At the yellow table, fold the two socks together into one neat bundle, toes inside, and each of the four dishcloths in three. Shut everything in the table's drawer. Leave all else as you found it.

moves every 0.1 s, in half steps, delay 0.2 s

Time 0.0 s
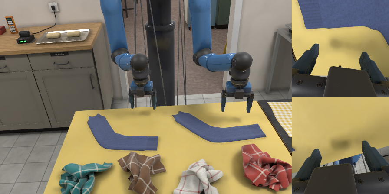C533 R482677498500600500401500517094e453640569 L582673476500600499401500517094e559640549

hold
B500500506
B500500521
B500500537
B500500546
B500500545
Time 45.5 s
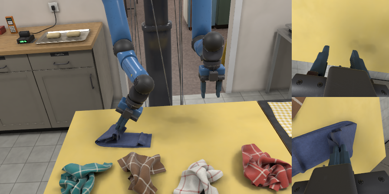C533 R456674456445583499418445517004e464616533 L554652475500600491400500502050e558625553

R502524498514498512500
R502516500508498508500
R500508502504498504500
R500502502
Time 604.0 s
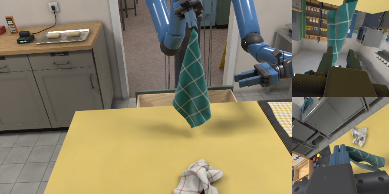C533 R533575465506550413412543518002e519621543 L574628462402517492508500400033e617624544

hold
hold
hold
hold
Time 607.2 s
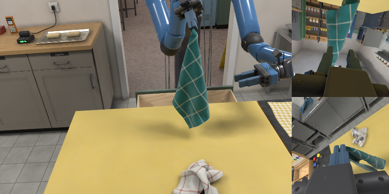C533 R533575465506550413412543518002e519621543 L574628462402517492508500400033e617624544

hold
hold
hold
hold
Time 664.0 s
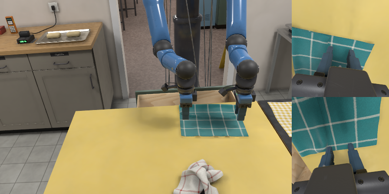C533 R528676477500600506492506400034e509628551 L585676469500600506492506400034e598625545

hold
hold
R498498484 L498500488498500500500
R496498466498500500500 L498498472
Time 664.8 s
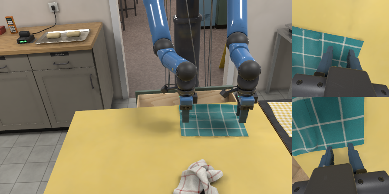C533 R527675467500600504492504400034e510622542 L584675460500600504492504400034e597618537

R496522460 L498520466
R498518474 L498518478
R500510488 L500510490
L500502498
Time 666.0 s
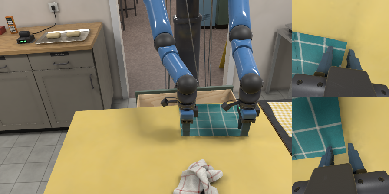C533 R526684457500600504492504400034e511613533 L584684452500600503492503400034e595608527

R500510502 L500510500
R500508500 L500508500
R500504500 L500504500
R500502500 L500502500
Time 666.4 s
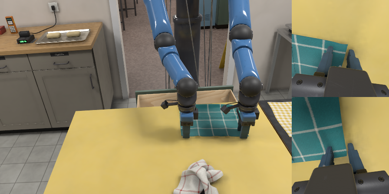C533 R526686457500600503492503400034e511612532 L584686452500600503492503400034e595607526

hold
hold
R500500500500500500496 L500500500500500500496
hold
R500500500500500500492 L500500500500500500492
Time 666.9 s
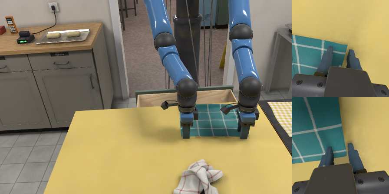C533 R526686457500600503492503400034e511612532 L584686452500600503492503400034e595606526

hold
hold
hold
R500500500500500500495 L500500500500500500495
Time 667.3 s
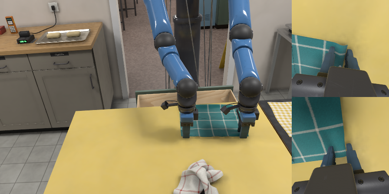C533 R526686457500600504492504400026e511612532 L584686452500600503492503400026e595606526

hold
hold
hold
R500500500500500500497 L500500500500500500497
R500500500500500500497 L500500500500500500497
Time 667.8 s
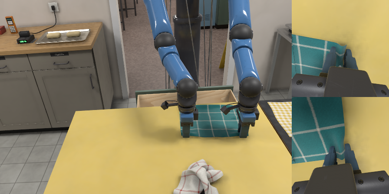C533 R526686457500600504492504400021e511612532 L584686452500600503492503400021e595606526

hold
hold
R500500500498500500495 L500500500500500502495
hold
L500502500500500500500
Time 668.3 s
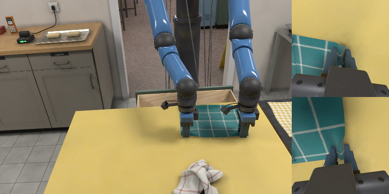C533 R526686457500600504492503400014e511612532 L584686452500600504492504400013e595606526

hold
hold
R500500500502500500497 L500500500500500500497
hold
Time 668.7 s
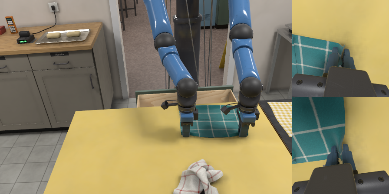C533 R526686457500600503492503400014e511613533 L584686452500600504492504400013e595606526

R500500500500500498497 L500502500500500500497
L500500500
R500498500500500500497 L500498502500500500497
hold
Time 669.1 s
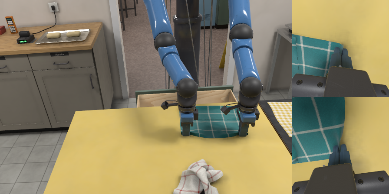C533 R526686457500600503492503400005e511612532 L584686452500600504492504400005e595606526

R500496500 L500496500
hold
R500496500 L500496500
hold
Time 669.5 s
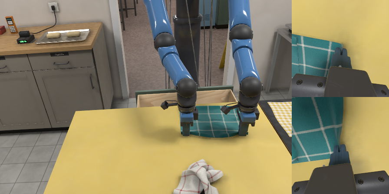C533 R526686457500600504492504400003e511612532 L584686452500600504492504400002e595607526

R500498500
hold
hold
R500492506498500500500 L502492506498500500500
R500484512496500500500 L502484512496500500500
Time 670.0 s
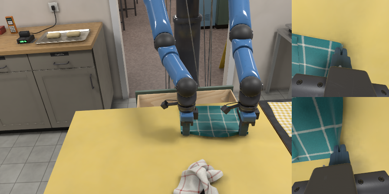C533 R526685457500600504492504400003e511612532 L584685452500600504492504400002e595607526

R502478520494500500500 L502478520494500500500
R502472526492500502500 L502472524492500500500
R502470528490500502500 L502472528490500500500
R504472526488500500500 L500472528490500502500
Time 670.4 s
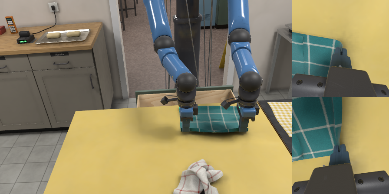C533 R527682460500600500492500400003e511617537 L584682454500600500492500400002e596614532

R502474526488500500500 L500474526488500502500
R502474528488500502500 L502474526488500500500
R502472530486500502500 L502472528486500500500
R502470530484500500500 L502470528484500500500
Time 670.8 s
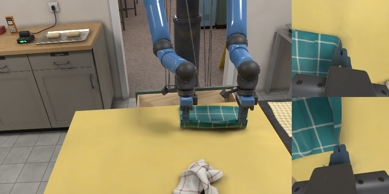C533 R527675466499600491492491401003e510626548 L584675460499600491492491401002e598624543

R502470530484500500500 L502470530484500500500
R502472530482500502500 L502472530482500502500
R502478530480500502500 L502478530480500502500
R502484530480500502500 L502484530480500502500
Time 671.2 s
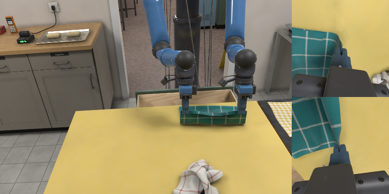C533 R528669473498598478492478403003e509632559 L585669467498598479492479403002e599631554

R502494532478500502500 L502494530478500502500
R502504532478500502500 L502504530478500502500
R502512532476500502500 L502514532476500502500
R502520532474500502500 L502520532474500500500
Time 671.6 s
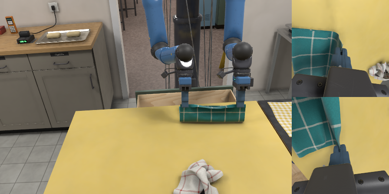C533 R528666480497593463493463407003e507637571 L585666473497593463493463407002e601637568

R502524532474500502500 L502524532474500500500
R502526532474500502500 L502526532474500502500
R502526532476500502500 L502526532476500502500
R502524530478500500500 L502524532478500502500
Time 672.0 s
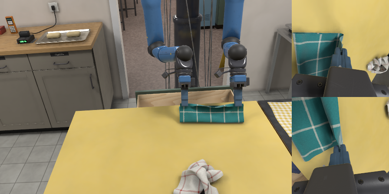C533 R529672488495583444494444418003e501642592 L586672481495583444493444417002e605642590

R502522530478500500500 L502522530478500502500
R502524530480498502500 L502524530478500502500
R502524530480498502500 L502524530480500502500
R502524528482500500500 L502524530482500502500
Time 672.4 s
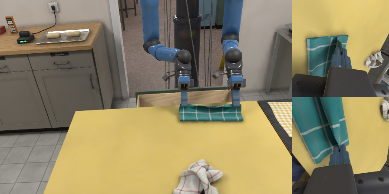C533 R529677494494572431495431428003e495641605 L587677488494572431494431428002e608641606

R502518522486500500500 L502518524486500500500
R502512514492500500500 L502512516492500500500
R500508508496500500500 L500506506496500500500
hold
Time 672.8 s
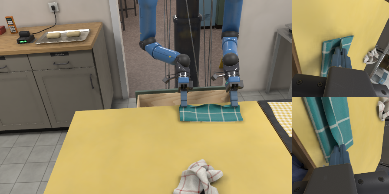C533 R530681499494565424495424436003e490640611 L587681494494565424495424435002e611640615

R500500500 L500500500
hold
L500500500
R500504500 L500506500
R500508500 L500510502
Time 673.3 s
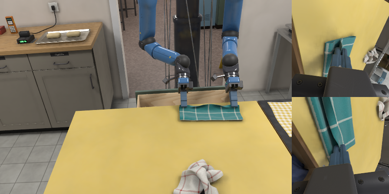C533 R530681500494564424495423436003e490640612 L587681494494564424495423436002e611640616

R500510500 L500512502
R500510500 L500512502
R500506500
hold
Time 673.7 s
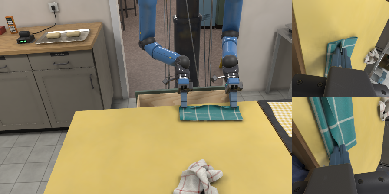C533 R530683500494564424495423436003e490640612 L587683494494564424495423436002e611640616

hold
hold
R500500502 L502502506
R502500506 L502502510500498500500
R502500512500498500500 L504502516
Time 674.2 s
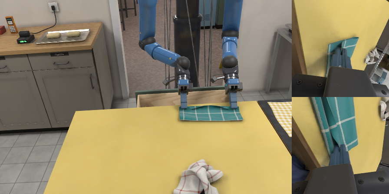C533 R530684500494564424495423436003e490640612 L587684494494564424495423436002e611640616

R502500514 L504502520500498500500
R504500514500498500500 L504502522500496500500
R504500514500496500500 L504502522
R504500514 L504502520502498500500
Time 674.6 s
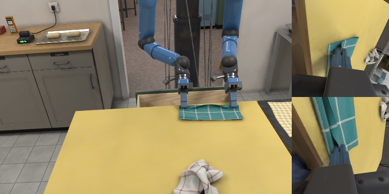C533 R530684502495564423496423436003e488640613 L588684498495564423496423436002e613639620

R504500514500498500500 L504502520502498500500
R502500514500498500500 L504502522500496500500
R502500514500496500500 L504502522
R504500514 L504502522502498502500
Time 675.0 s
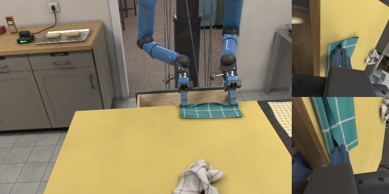C533 R531684505497564423497423436003e486639615 L588684502497564423497423436002e615637623

R504500514500498500500 L506502520502498500500
R504500514500498500500 L506502520500496500500
R504500512500498500500 L504502520
R502500510500498500500 L502502516
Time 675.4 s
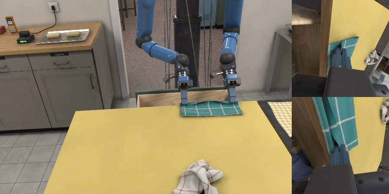C533 R532684508498564423499423436003e484639616 L589684506498564423498423436002e616636626

R502500508 L502502512502498500500
hold
hold
hold
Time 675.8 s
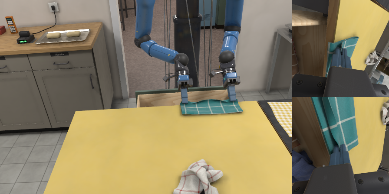C533 R532684510499564423499423436003e483638617 L590684509499564423499423436002e618635629

R500500500500500500510 L500502500500500500510
R500498498500500500505 L500502500500500500505
R500496496500500500511 L500500496500500500511
R500494494 L500496494
R500496496498500500510 L500494496500500500517
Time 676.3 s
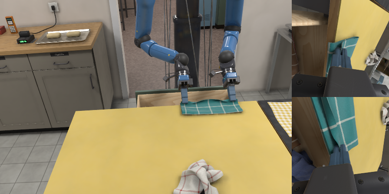C533 R533683510499564423499423436012e483638617 L590683509499564423499423436006e618635629

R500494496 L500496496
R500494498498498500507 L502498500500500500507
R500488500 L500492502
R500486504498500500504 L500490506498500500505
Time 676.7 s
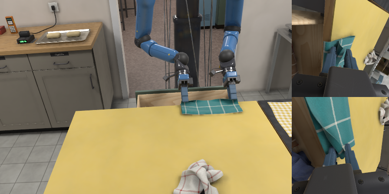C533 R533682510499563422500422437029e483638617 L590681508499563422499422437028e618635628

R502482512494500500500 L498482512494500502500
R504478520492500500504 L496478522494500502504
R504476526492500500500 L494478528492500500500
R506480530492500500505 L492482530492500500505
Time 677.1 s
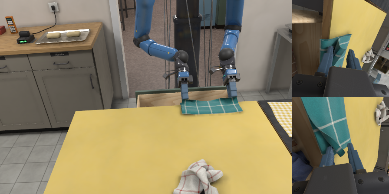C533 R533678512500560420500420440037e480638619 L590678511499561421500421439037e620634632

R506486526492500500500 L492488528492500500500
R506494522494500500506 L492494524492500500506
R510502520494500500500 L490500520494500500500
R512508518494500500506 L486506518494500500505
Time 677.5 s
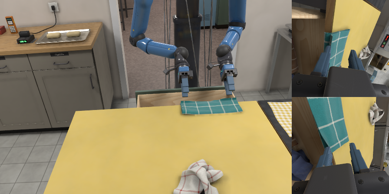C533 R534675518500556417500417444048e474636619 L588675517499556417500417444048e628631635

R512514516494500500500 L482512518492500500500
R512516514494500500500 L480518518494500500503
R512516512494500500500 L484516512496500500500
R510512508496500500500 L488512508496500500500
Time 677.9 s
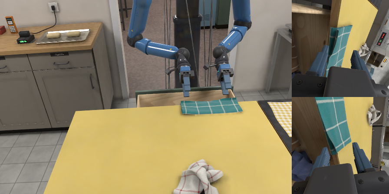C533 R537677521499552415500415448054e472636617 L585677521499552414500414448056e634630633

hold
R502502500500500500503
hold
hold
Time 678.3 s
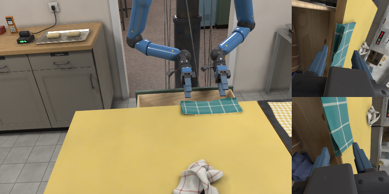C533 R538679523499550413500413450054e471636615 L583679523499550413500413450056e637630629

hold
hold
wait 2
R498504496 L500506496500500500503
R498510490500500500507 L500512490500500500507
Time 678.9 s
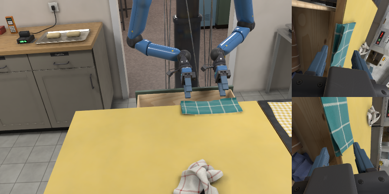C533 R538679523499550413500413450057e471636615 L583679523499550413500413450056e637630629

R500516486 L500516486
R500518482500500500504 L500518482500500500512
R500518480 L500518480
R500516480500500500497 L500516480500500500497
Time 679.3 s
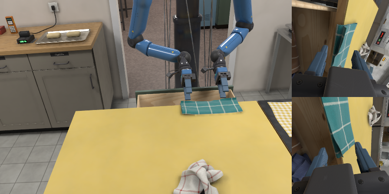C533 R538682520499550413500413450068e474637615 L583682520499550413500413450068e633632629

R500514480 L500514480
R500512478500500500493 L500514478500500500492
R500512482 L498512482
R500512488500500500488 L500512488500500500484
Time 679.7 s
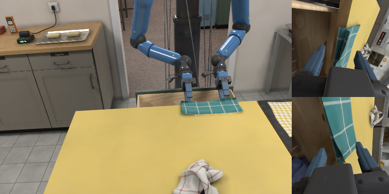C533 R538685516499550413500413450068e477638615 L583685516499550413500413450068e630633628

R500514494 L500514494
R500514500500500500495 L500512500500500500495
R500510502 L500510502
R500506502 L500508502
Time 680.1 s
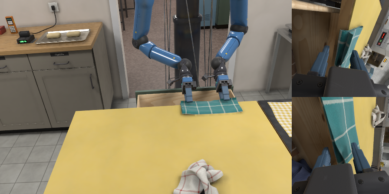C533 R538688513499550413500413450045e480638614 L583689513499550413500413450045e627634626

R500504502 L500504502
hold
hold
hold
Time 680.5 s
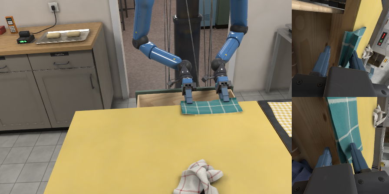C533 R538690513499550413500413450045e480638614 L583690513499550413500413450044e627635626

R500496500500500500494 L500496500500500500494
R500490500500500500489 L500492500500500500489
R500488500 L500490500
R500490500500500500483 L500488500500500500489
R500492500 L500490498
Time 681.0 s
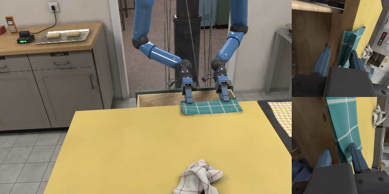C533 R538689513499550413500413450045e479638614 L583689513499550413500413450039e627634626

R500492498500500500495 L500492498500500500494
R500492498 L500492498
R500492500500500500490 L500492500500498500492
R500492500500500500490 L500492500
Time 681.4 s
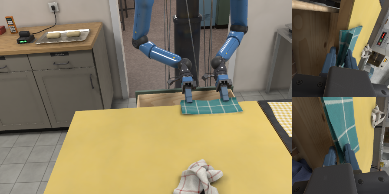C533 R538687513499550413500413450023e479638614 L582687513499550413500413450022e627634627

R500492498500500500497 L500494500500500500495
R500494498 L500494498
R500494498500500500493 L500494498500500500494
R500494498 L500494498500500500494
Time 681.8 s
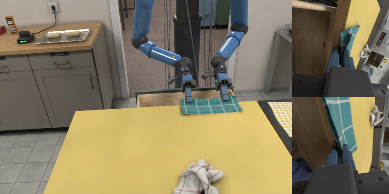C533 R538685513499550413500413450014e479638615 L583685513499550413500413450012e627634627

R500494498 L500496498
R500496498 L500496496
R500496496 L500496496
L500496498500500500490
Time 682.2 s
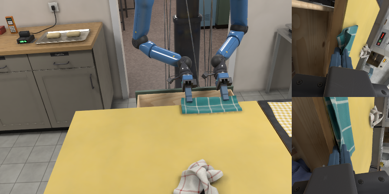C533 R538684513499550413500413450006e479638615 L582684513499550413500413450005e627634627

hold
hold
hold
R500484502502500500500 L500484502502500500500
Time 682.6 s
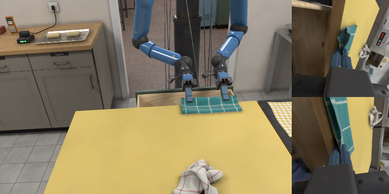C533 R538684512499550413500413450006e480638615 L582684512499550413500413450004e627634627

R500464504504500500500 L500466504504500500500
R498450508508500500500 L500452506508500500500
R500446512510500500500 L502446510512500498500
R500452516512500500500 L502450516514500498500
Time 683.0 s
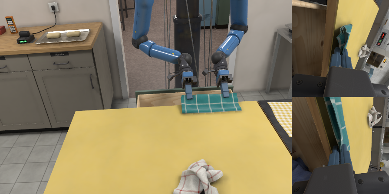C533 R538677513499553415500415447006e479638616 L582677513499553415500415447004e627634628

R500462520516500500500 L500460520516500500500
R500476524518500500500 L500476524518500500500
R500488528520500500500 L500488530520500500500
R500496540524502500500 L500496542524500500500
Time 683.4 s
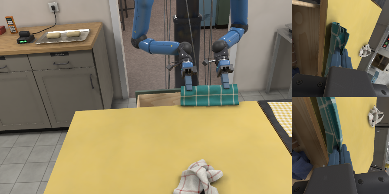C533 R538669517500561421500421439006e478638616 L583669517499561421500421439004e628633629

R500502550526502502500 L500502550526500500500
R500508540522500502500 L500508540522500500500
R500514522518500500500 L500516524518500500500
R500528510514500500500 L500528510516500500500
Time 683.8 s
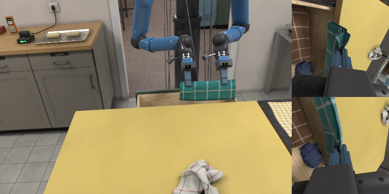C533 R538668526499574433500433426006e478638615 L583668526499574433500433426004e630632630

R498542506512500500500 L500540506512500500500
R500550504510500500500 L500550504510500500500
R500554504508500500500 L500556504508500500500
R500554502 L500554502
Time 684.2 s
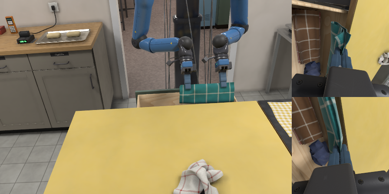C533 R538677529499581442500442419006e479638615 L583677528499581442499442419004e628633629

R498552500502500500500 L502552500502500500500
R498548494 L502546494500500500500
R500542486498500500500 L500542486498500500500
R500540476494500500500 L500540476494500500500
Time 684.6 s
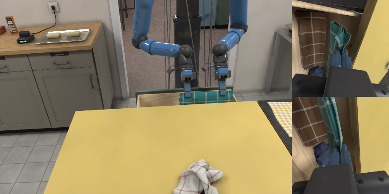C533 R538689528499582443500443418006e480638615 L583689528499582443500443418004e626634628

R500538470490500500500 L500538470492500500500
R500536470490500500500 L500536470490500500500
R500534470490500500500 L500534470488500500500
R498532468486500500500 L500534468486500500500
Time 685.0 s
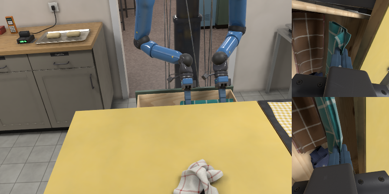C533 R538697523499579439500439421006e482639614 L583697523499580440500440420004e624635626

R500530468484500500500 L500532468486500500500
R500524474486500500500 L500522474488500500500
R500514482490500500500 L502514482490500500500
R500506492 L500506490
